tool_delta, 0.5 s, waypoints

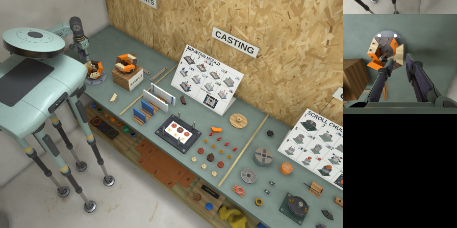R -514 1163 1304, 0 100 0, -79 0 62, 31. Base. Camera 1318, 4 81 59, 100 -5 0

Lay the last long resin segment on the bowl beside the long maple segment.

R500500500500500500500 B499494500
